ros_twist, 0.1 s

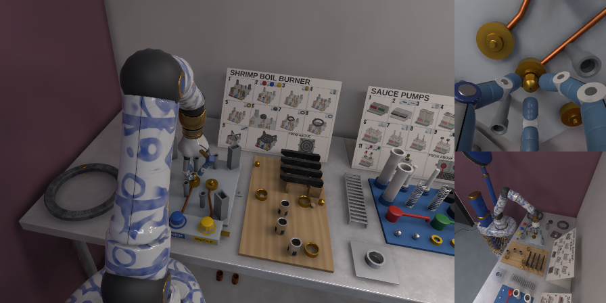R 501 26 64, 0 0 -100, -30 95 0, 23, tips 0 -19 147, 17 10 147, -17 10 147. Base. Camera -159 -168 701, 77 11 -62, 18 -98 6

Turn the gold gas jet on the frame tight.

twist: {linear: {x: 0.000, y: 0.001, z: -0.013}, angular: {x: -0.01, y: 0.00, z: 2.16}}
gripper: {position: 0.023}
thumb: {thumb_x: 0.000, thumb_y: 0.000, thumb_z: 0.000}
index: {index_x: 0.000, index_y: 0.000, index_z: 0.000}
middle: {middle_x: 0.000, middle_y: 0.000, middle_z: 0.000}
cmd_vel: {linear: {x: 0.000, y: 0.000}, angular: {z: 0.00}}
